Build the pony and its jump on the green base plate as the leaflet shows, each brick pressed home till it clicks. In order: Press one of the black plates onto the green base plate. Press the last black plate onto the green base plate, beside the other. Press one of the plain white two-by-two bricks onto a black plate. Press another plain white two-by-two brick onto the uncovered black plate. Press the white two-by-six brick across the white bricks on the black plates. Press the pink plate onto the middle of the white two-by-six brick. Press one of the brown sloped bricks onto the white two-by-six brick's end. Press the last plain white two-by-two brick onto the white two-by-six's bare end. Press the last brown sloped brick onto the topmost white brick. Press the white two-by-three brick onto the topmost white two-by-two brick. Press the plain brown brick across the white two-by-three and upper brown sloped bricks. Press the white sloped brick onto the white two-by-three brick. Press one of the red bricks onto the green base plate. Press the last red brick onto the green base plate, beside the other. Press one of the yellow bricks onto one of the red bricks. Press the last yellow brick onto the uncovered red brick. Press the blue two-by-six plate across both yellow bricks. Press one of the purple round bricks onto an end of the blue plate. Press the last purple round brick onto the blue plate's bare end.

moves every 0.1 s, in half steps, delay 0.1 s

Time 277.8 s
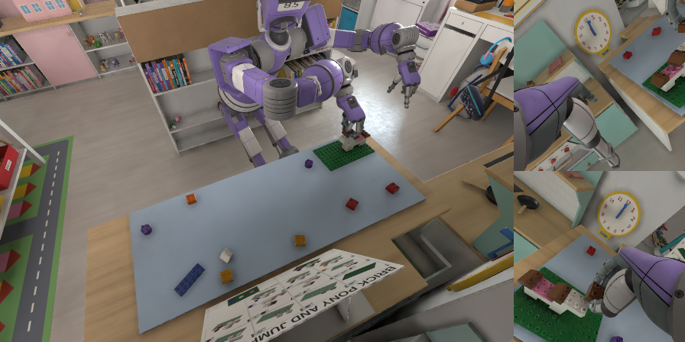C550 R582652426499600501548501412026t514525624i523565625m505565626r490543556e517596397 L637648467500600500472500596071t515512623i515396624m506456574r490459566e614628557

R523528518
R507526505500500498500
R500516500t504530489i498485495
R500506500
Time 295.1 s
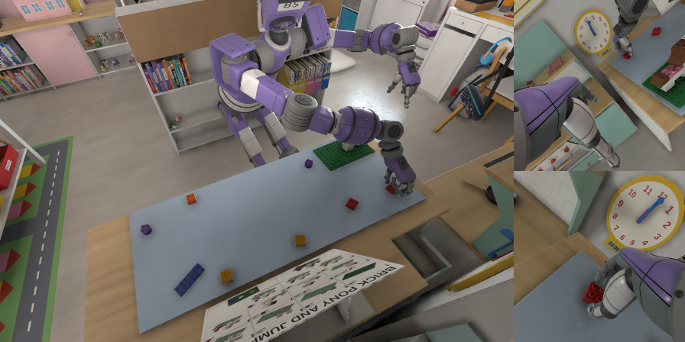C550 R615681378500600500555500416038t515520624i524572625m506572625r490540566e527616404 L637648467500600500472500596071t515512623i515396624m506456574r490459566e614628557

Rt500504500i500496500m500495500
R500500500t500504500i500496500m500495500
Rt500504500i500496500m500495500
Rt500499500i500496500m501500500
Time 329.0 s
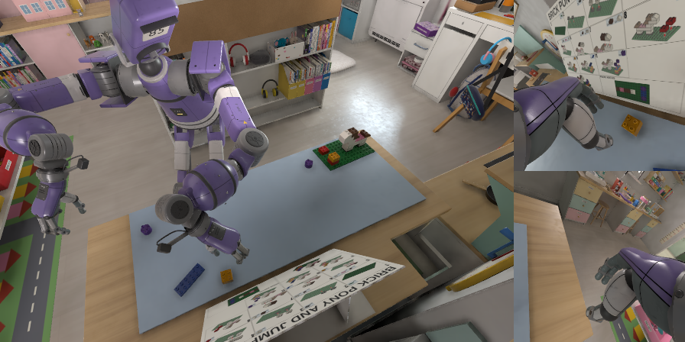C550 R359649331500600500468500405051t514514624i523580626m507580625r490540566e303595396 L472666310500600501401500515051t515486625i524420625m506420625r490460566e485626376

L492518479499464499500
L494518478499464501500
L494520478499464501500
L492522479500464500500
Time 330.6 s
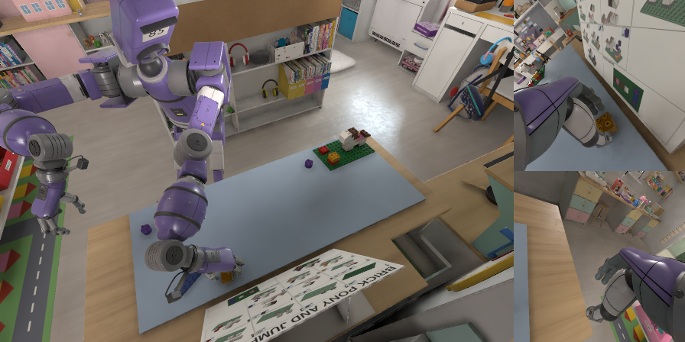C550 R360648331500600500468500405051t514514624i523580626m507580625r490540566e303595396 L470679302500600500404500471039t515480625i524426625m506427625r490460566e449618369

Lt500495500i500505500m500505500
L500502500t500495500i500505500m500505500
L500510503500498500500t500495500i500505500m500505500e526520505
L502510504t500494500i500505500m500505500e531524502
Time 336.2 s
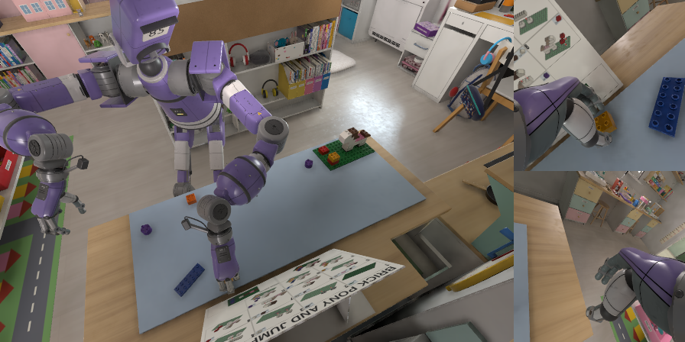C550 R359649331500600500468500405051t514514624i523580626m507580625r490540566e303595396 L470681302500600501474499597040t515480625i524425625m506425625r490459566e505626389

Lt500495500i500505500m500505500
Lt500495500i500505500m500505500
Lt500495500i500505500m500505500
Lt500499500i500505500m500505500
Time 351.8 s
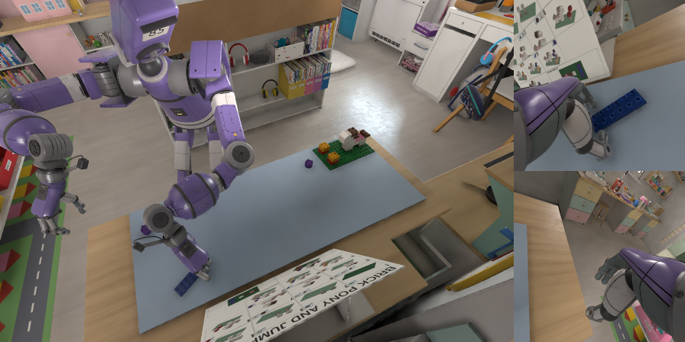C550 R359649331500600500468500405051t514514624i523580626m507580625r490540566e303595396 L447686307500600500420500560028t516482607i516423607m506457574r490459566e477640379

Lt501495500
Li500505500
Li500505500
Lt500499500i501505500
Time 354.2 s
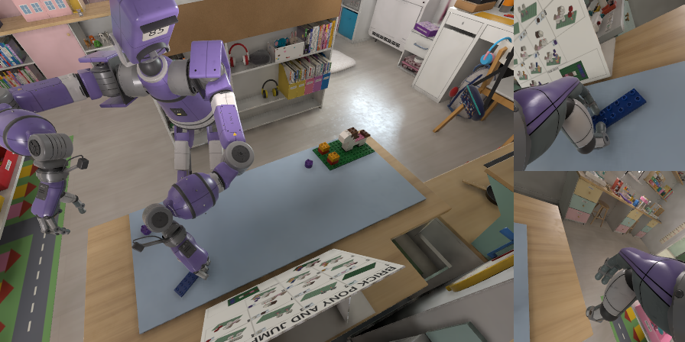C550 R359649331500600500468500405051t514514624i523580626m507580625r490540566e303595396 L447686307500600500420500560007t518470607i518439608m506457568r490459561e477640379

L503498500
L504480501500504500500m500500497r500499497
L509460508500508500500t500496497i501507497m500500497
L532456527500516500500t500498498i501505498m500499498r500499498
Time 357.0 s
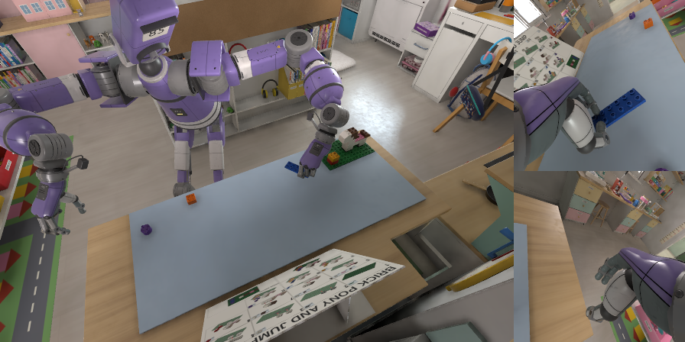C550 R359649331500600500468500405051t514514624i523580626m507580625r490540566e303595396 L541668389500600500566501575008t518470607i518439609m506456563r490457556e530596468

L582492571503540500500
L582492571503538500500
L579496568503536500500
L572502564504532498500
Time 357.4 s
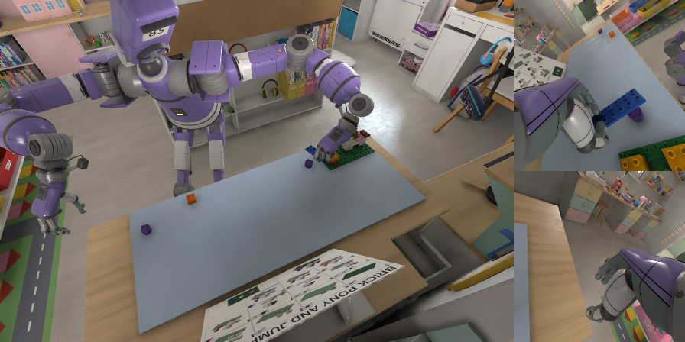C550 R359649331500600500468500405051t514514624i523580626m507580625r490540566e303595396 L558666404499600499584501554008t518470607i518439609m506456563r490457556e532599464

L560514553504526498500
L542526537504520498500
L522532518
L506528505501504499500
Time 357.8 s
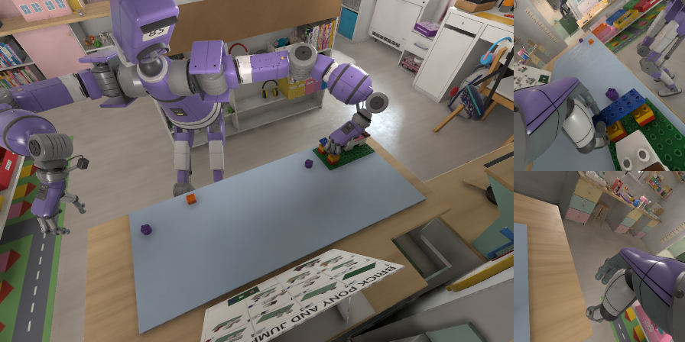C550 R359649331500600500468500405051t514514624i523580626m507580625r490540566e303595396 L568671413499600500591501541008t518470607i518439609m506456563r490457556e534603456

L501516501501502499500t498498498i501507496
Lt498500499i501505497
Lm500500502r500501502
hold
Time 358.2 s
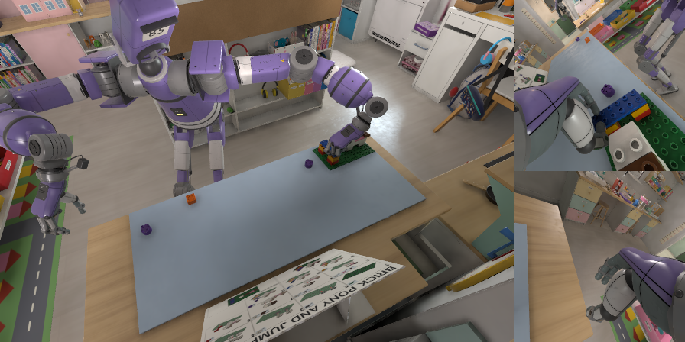C550 R359649331500600500468500405051t514514624i523580626m507580625r490540566e303595396 L568673413500600501591500541008t517471607i518439608m506456563r490457556e534603455

Lm500500503r500501502
L499504501502502504500
L497506500502502507500
L499506499
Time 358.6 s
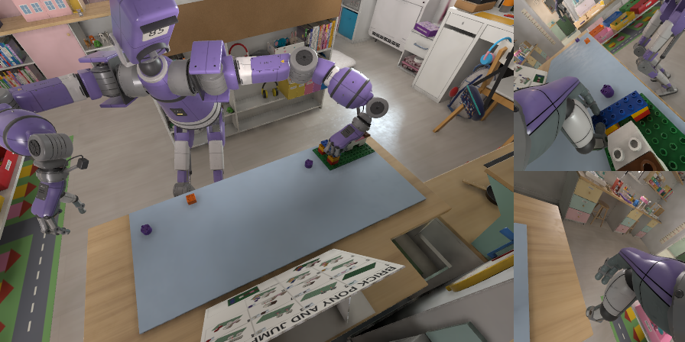C550 R359649331500600500468500405051t514514624i523580626m507580625r490540566e303595396 L567673413497600501592502540008t517471607i518439608m506456566r490458558e534604453

L500506500
L501504501
Lt500498499r500500501
Lt501497499i501505498
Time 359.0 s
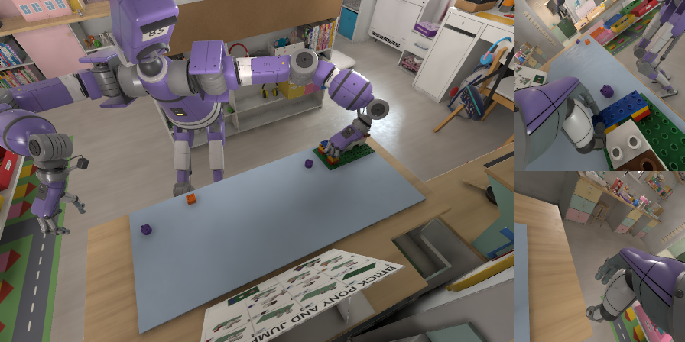C550 R359649331500600500468500405051t514514624i523580626m507580625r490540566e303595396 L567674413497600501592502540008t517471607i518439608m506456566r490458558e534605453

L499502501t501497498m500500499r500500499
L497502500t500496498i501506497m500500498
L497502497i501507497m500500497r500499498
L501502496t500495497i501508496r500499498
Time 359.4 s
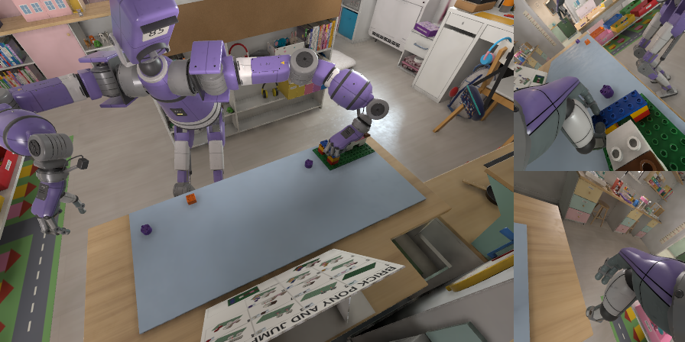C550 R359649331500600500468500405051t514514624i523580626m507580625r490540566e303595396 L567674413497600501592502540008t517470607i518439608m506456564r490458557e534604453

L503504497t500496497i501507496
L503504500t500495497i502508496
L501506501m500499499
L501508501
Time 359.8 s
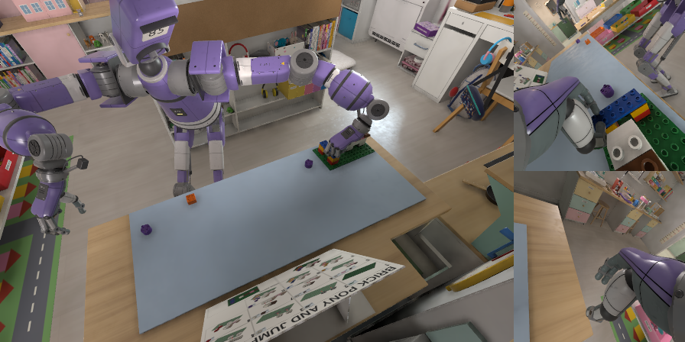C550 R359649331500600500468500405051t514514624i523580626m507580625r490540566e303595396 L567674413497600501592503540008t518470607i518438608m506455563r490457556e534605452

L499510501i501508496
L499512501
hold
hold
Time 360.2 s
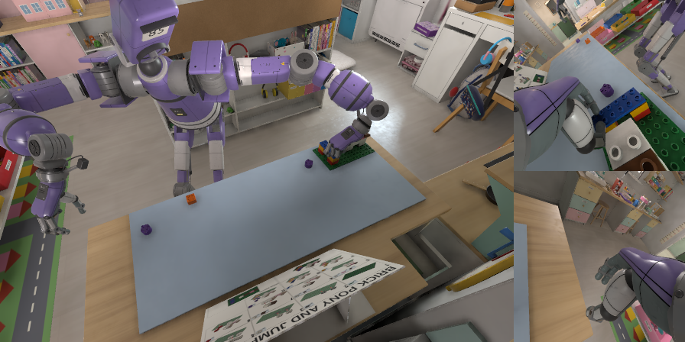C550 R359649331500600500468500405051t514514624i523580626m507580625r490540566e303595396 L567675413497600501592502540008t518470607i518438608m506455562r490457556e534605452

L500506500t499497498i501507497
L500502500t500499499i501503499
L500500500t500501500i500499500
L500496500
L500488500t500502500i500498500
L497482503t500502500i500496500m500501502r500501502
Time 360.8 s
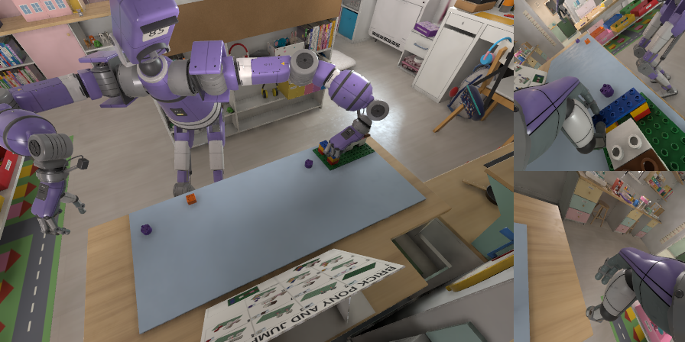C550 R359649331500600500468500405051t514514624i523580626m507580625r490540566e303595396 L567673413497600501592502540010t518471607i518437608m506455562r490457556e534604453

L481486509i499497500m500502507r500501505
L462492517m500502507r500501505
L460500525m500501507r500501506
L470504529t499500500m500500505r500501505
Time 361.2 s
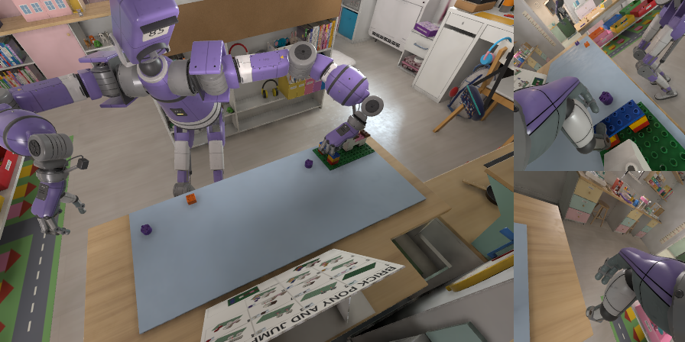C550 R359649331500600500468500405051t514514624i523580626m507580625r490540566e303595396 L561672416497600502592502540012t518472607i517434608m506457570r490458562e532600462

L484512518r500501504
L495518506m500499502r500501502
L500524500
L501528499m500500501
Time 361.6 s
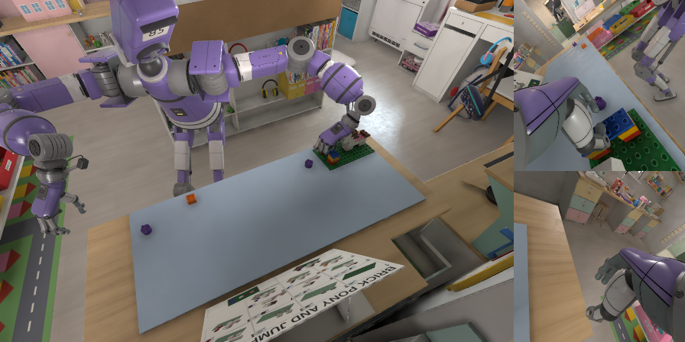C550 R359649331500600500468500405051t514514624i523580626m507580625r490540566e303595396 L559674419497600501592502540011t517471604i517434608m506456574r490460566e532600464

L499534499
L499536499
hold
L497534497t501504506
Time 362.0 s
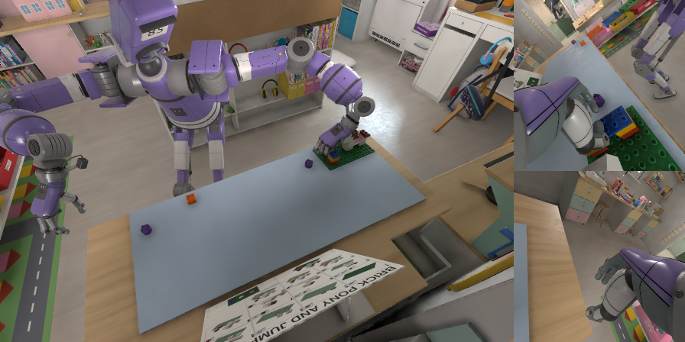C550 R359649331500600500468500405051t514514624i523580626m507580625r490540566e303595396 L560676419499600502591500540009t517469601i517434608m506457574r490460566e532600464

Lt501505507
Lt501506508
L496530499
L496514499t500507509
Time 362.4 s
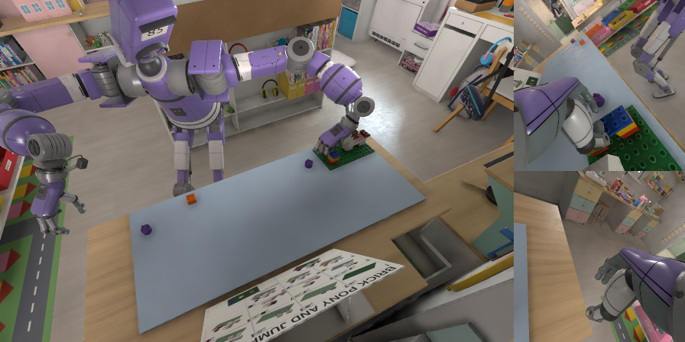C550 R359649331500600500468500405051t514514624i523580626m507580625r490540566e303595396 L560676419500600502592500540009t517470602i517434608m506457574r490460566e532600464

L496498499t500507509
L497488500t500507509
L499482501t499508507
L496466499
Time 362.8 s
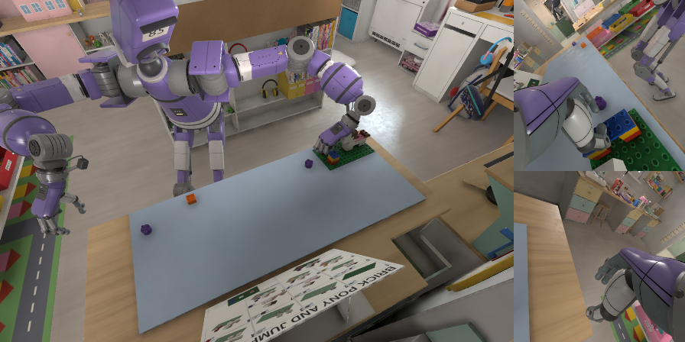C550 R359649331500600500468500405051t514514624i523580626m507580625r490540566e303595396 L559672419497600502592502540016t517476611i517434608m506457574r490460566e531599465

L490446493t500499498
L483426492t500495495
L477414489t500495495
L477418489t500497497
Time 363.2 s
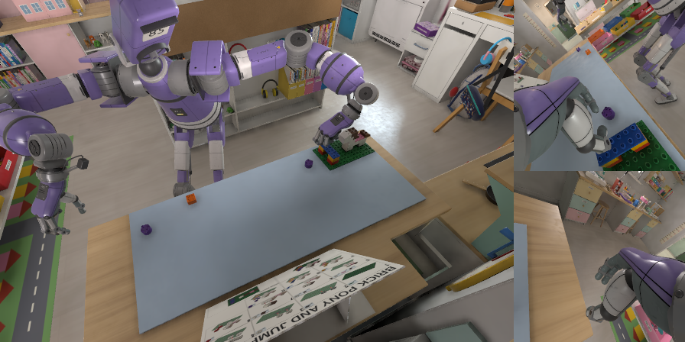C550 R359649331500600500468500405051t514514624i523580626m507580625r490540566e303595396 L556657417497600501592502540013t517474608i517434608m506457574r490460566e530594470

L480432489
L487460493
hold
hold
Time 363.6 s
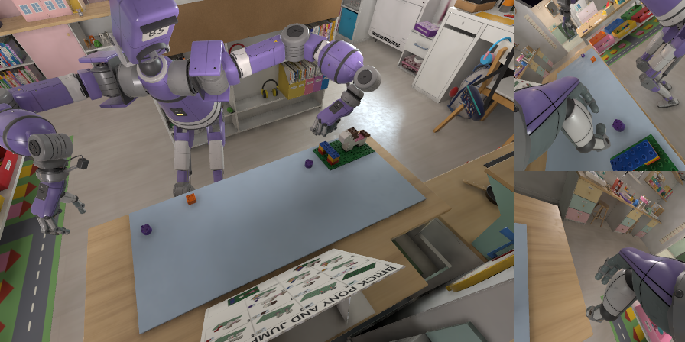C550 R359649331500600500468500405051t514514624i523580626m507580625r490540566e303595396 L553648416497600501592502540012t517472606i517434608m506457574r490460566e528592472

hold
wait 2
Lt501502504i500496506m500500504
Lt501512514i500484515m499495523
Lt500527517i502471516m498472543
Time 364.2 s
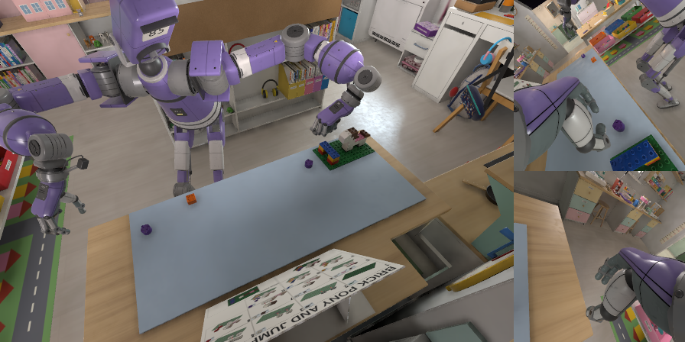C550 R359649331500600500468500405051t514514624i523580626m507580625r490540566e303595396 L553648416497600501592502540015t518474609i517431612m506457577r490460566e528592472

Lt498533512i505469509m500448543
Lt499526503i506479501m501446525
Lt498513499i505491499m502464507
Lt498506498m501484500
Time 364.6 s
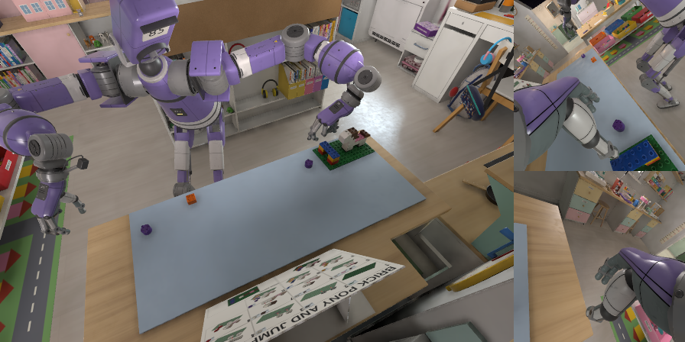C550 R359649331500600500468500405051t514514624i523580626m507580625r490540566e303595396 L553648415497600501592502540093t517509624i522397625m506403626r490460566e528592472

Li501497499
hold
hold
hold
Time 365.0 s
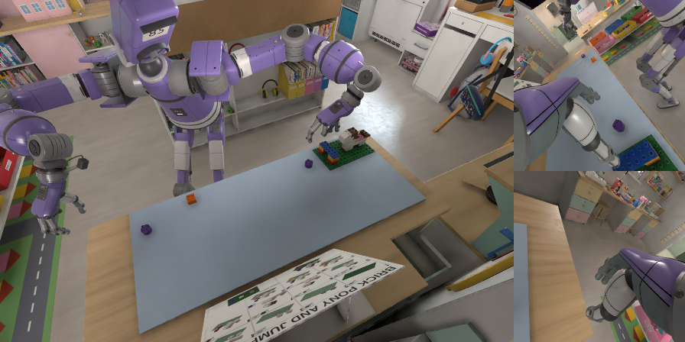C550 R359649331500600500468500405051t514514624i523580626m507580625r490540566e303595396 L553648415497600501592502540096t515512623i524396625m506394625r490460566e528592472

L497494497t500488502i500506501m500506500
L493492496500496500500t500483502i500511501m500512500
L487510493500486500500t500483501i500510500m500512500
L483532492499478499500t500488500i500506498m500512500
L483542492499474499500t500494500i500507499m500512500
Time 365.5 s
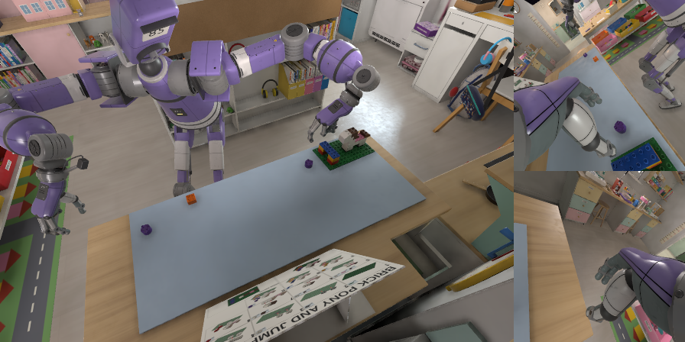C550 R359649331500600500468500405051t514514624i523580626m507580625r490540566e303595396 L551649414497600501589502546073t515495624i523408626m506406625r490460566e527591475

L483540492499472499500t500493500i500511500m500512500
L486538492499472499500t500493500i500501500m500499500
L487538493499474499500t501489499i500501500m500499500r500500498
L487538493499472499500t500499500i500504500m500503500r500500501
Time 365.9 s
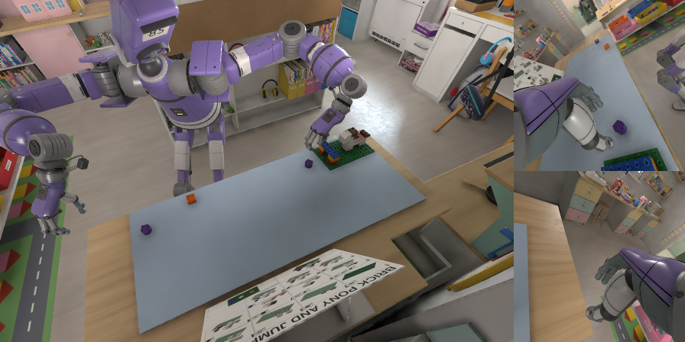C550 R359649331500600500468500405051t514514624i523580626m507580625r490540566e303595396 L547658412498600500577501563057t515486624i524414625m506415625r490460566e525591479

L487538493500472497500i500505500m500505500r500500501
L487540493500472497500i500505500m500505500
L486540495499474499500t500497500i500500499m500501500
L487542493499478499500t500501500i500501500m500501500
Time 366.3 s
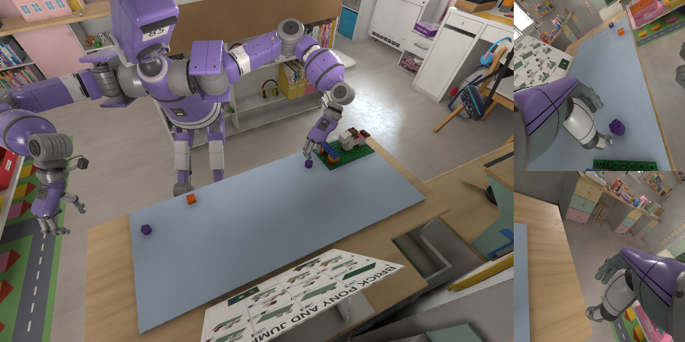C550 R359649331500600500468500405051t514514624i523580626m507580625r490540566e303595396 L545667411499600500563500578051t515486624i523419625m506419625r490460566e524591483

L491538495500482500500t500501500
L494532497500488500500
L497524500
L500514500
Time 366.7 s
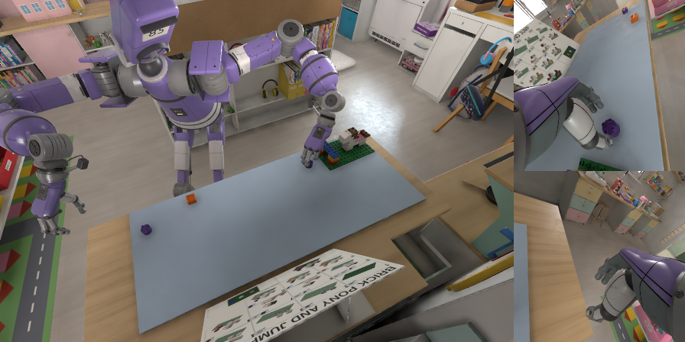C550 R359649331500600500468500405051t514514624i523580626m507580625r490540566e303595396 L543675410500600500553500585051t515486624i523420625m506420625r490460566e524593483

hold
L500500500
hold
L500502500t500497500i500503500m500503500
L500516500500502500500t500495500i500505500m500505500
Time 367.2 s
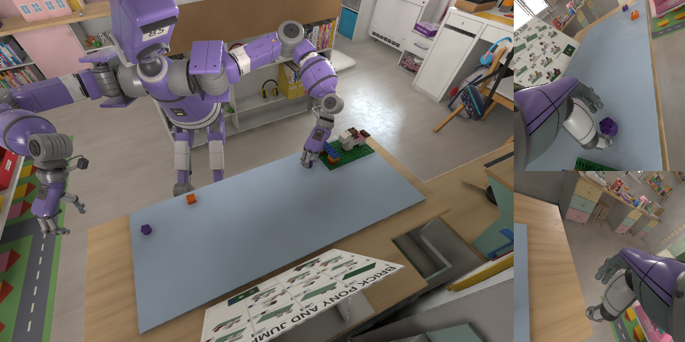C550 R359649331500600500468500405051t514514624i523580626m507580625r490540566e303595396 L543676410500600500553500585050t515486624i523420625m506420625r490460566e524593483

L500530503i500505500m500505500
L501530501501502499500t500496500i500505500m500505500
L500520500t500496500i500505500m500505500
L499510499t500496500i500505500m500505500
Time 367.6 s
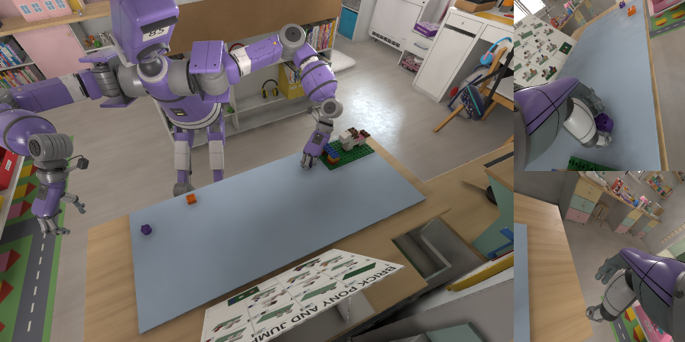C550 R359649331500600500468500405051t514514624i523580626m507580625r490540566e303595396 L543682410500600500554500584038t515480624i523427625m506427625r490460566e525595481

Lt500496500i500505500m500505500
Lt500496500i500505500m500505500
Lt500496500i500505500m500505500
Lt500496500i500505500m500505500
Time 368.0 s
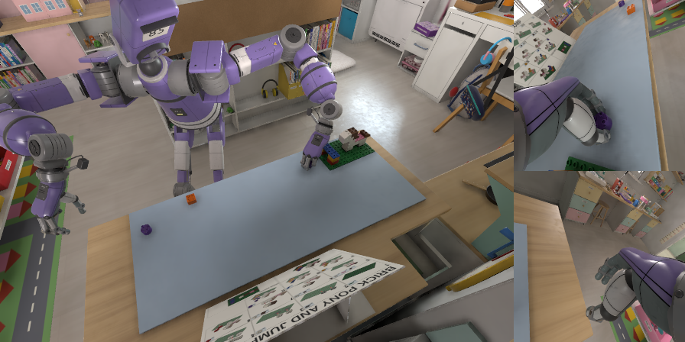C550 R359649331500600500468500405051t514514624i523580626m507580625r490540566e303595396 L543682410500600500554499584028t515476625i524434626m506433626r490460566e525596481

Lt500499500i500501500m500501500
Lt501490497i500504498m500504498r500500499
Lt502480494i499509497m500508496r500500497
Lt502473491i498512496m500512495
Lt502475492r500500497
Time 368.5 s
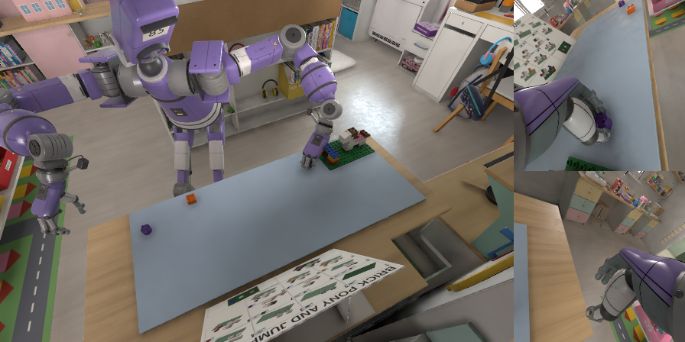C550 R359649331500600500468500405051t514514624i523580626m507580625r490540566e303595396 L543682410500600500554499584024t515474624i524435625m506434625r490460564e525596481

L500496500i498513496m499512495r500500497
L501480501500504500500r500500497
L506460503500510500500r500500497
L523450505499520501500
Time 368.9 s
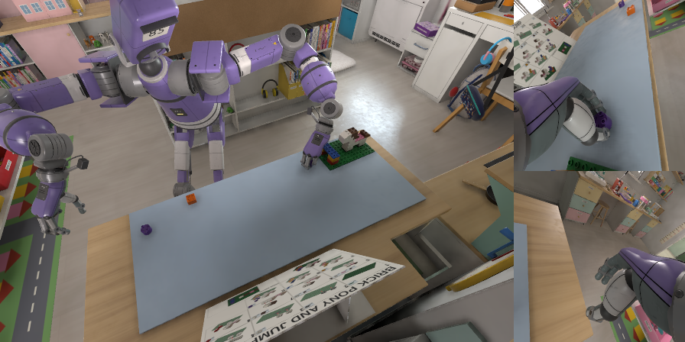C550 R359649331500600500468500405051t514514624i523580626m507580625r490540566e303595396 L543679410500600500556500583024t515474624i524435625m506434625r490460561e525594482

L541448506499530501500r500499497
L553454505500536500500
L555462505500536500500
L558468508500536500500r500499499
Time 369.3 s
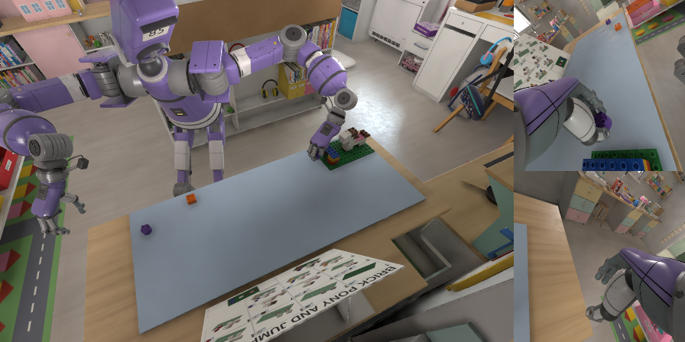C550 R359649331500600500468500405051t514514624i523580626m507580625r490540566e303595396 L552668412500600499573500568024t515474624i524435625m506435625r490459557e528596476

L561472508501536499500
L560486506501532499500
L551502507501528501500r500499499
L531516505500518500500
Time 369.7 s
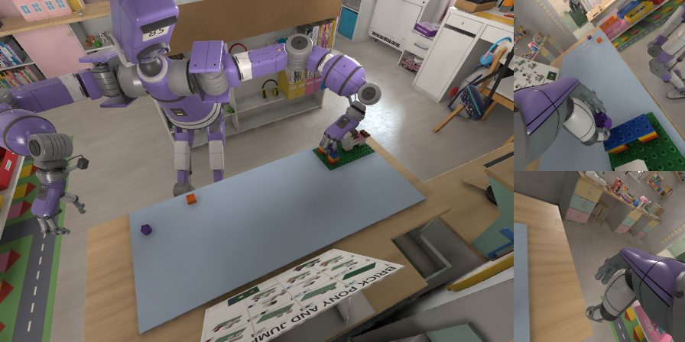C550 R359649331500600500468500405051t514514624i523580626m507580625r490540566e303595396 L565664414500600499588501547024t515474624i524435625m506435625r490458557e532601462

L511526500501506499500
L503518500
hold
hold
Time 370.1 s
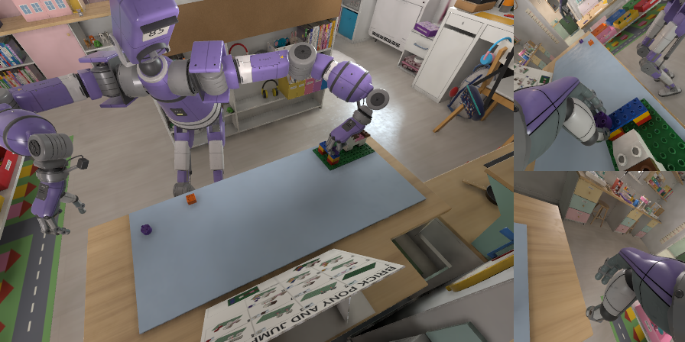C550 R359649331500600500468500405051t514514624i523580626m507580625r490540566e303595396 L568667414500600499590501543024t515474624i524435625m506435625r490457556e533602459

hold
L499504499501500499500
L499506499
L497506500
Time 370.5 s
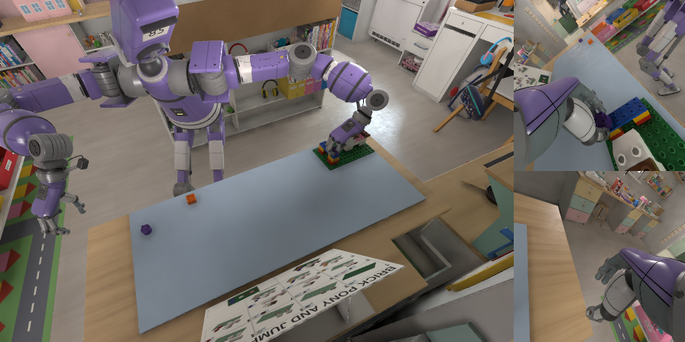C550 R359649331500600500468500405051t514514624i523580626m507580625r490540566e303595396 L568668414500600500590500543024t515474624i524435625m506435625r490457556e533602459

L499504499
L499502499
L497502497
L500502497
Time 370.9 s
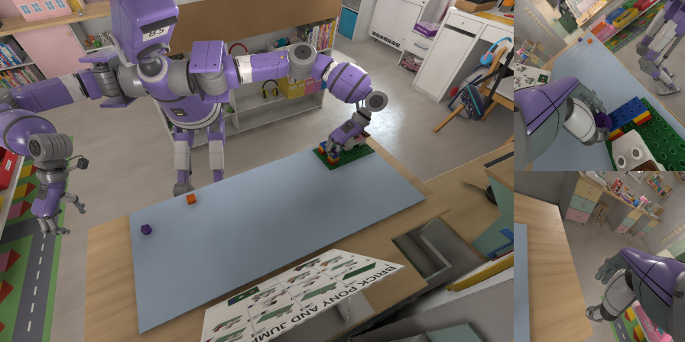C550 R359649331500600500468500405051t514514624i523580626m507580625r490540566e303595396 L567669414500600500590500543024t515474624i524435625m505435625r490457556e533602459

L504500498
L504500501
L503500506
L499500507
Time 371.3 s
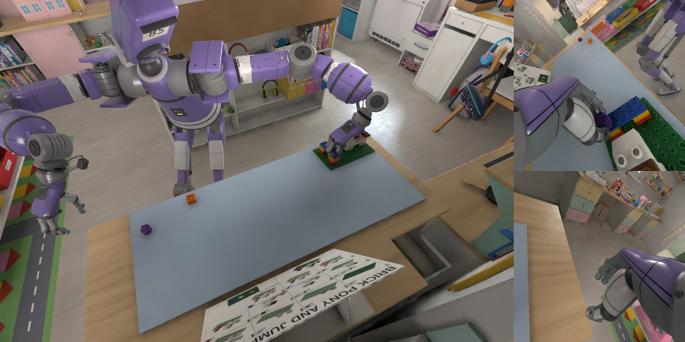C550 R359649331500600500468500405051t514514624i523580626m507580625r490540566e303595396 L568669414500600500590500543024t515474624i524435625m505435625r490457556e533602459

L496502504
L496502499
L498504496
L500512497
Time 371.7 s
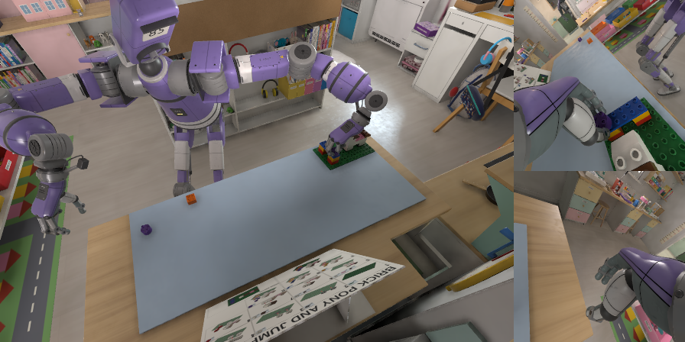C550 R359649331500600500468500405051t514514624i523580626m507580625r490540566e303595396 L567669414500600500590500543024t515474624i524435625m505435625r490457556e533602459

L501520499
L501522499
L501520499
hold
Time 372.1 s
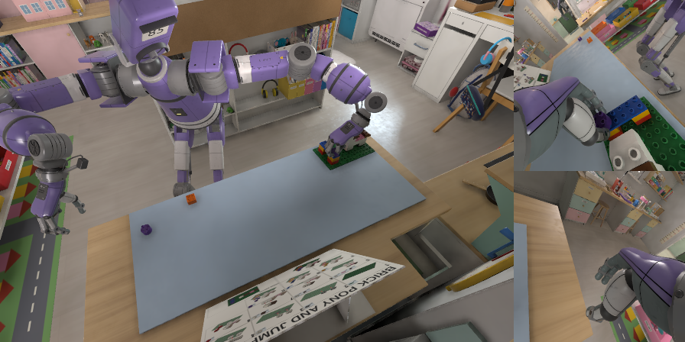C550 R359649331500600500468500405051t514514624i523580626m507580625r490540566e303595396 L567670414500600499590500543023t515474624i524436625m505435624r490457556e533603458

hold
L500512500t502481495i499509498m500508498
L500506500t500493498i500503499m500503499
L500504500500500500500t500501500i500499500m500499500
L500498500t500501500
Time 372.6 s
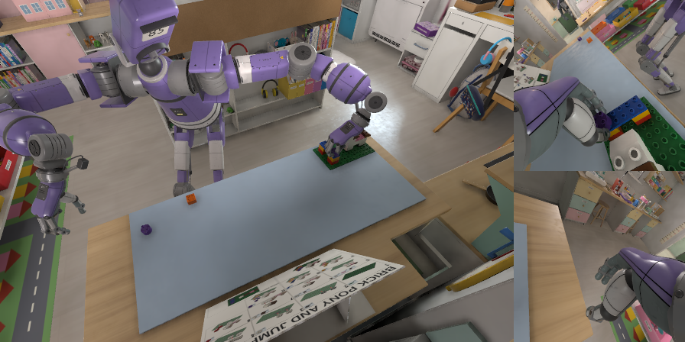C550 R359649331500600500468500405051t514514624i523580626m507580625r490540566e303595396 L567670414500600500590500543026t515475624i524435625m505434624r490457556e533602459

L500484500t500501500i500498500m500498500
L499468499t500502500i500498500m500498500
L488448495500502500500t500505500i500493500m500494500r500501502
L474438490t500510500i500488500m500489500r500501505
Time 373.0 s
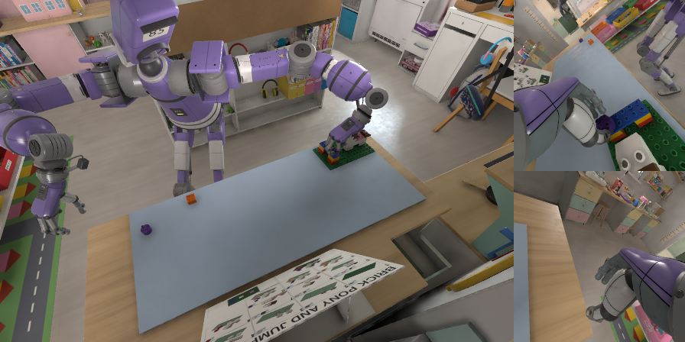C550 R359649331500600500468500405051t514514624i523580626m507580625r490540566e303595396 L566663414501600500591500542032t515478624i524431625m505431624r490457556e533600461

L445452476500502500500t500508500r500501505
L418476465m501493500r500501506
L404494457499502501500m501497501r500501505
L401506457499504501500r500501504
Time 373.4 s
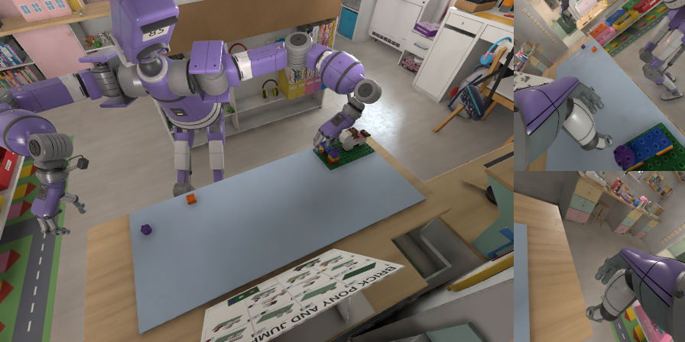C550 R359649331500600500468500405051t514514624i523580626m507580625r490540566e303595396 L550656407501600500591499541050t515486624i524421625m506421625r490459564e530596469

L402510458i499499501
L401510457500502503500
L401510457500502503500
L401510457499504501500
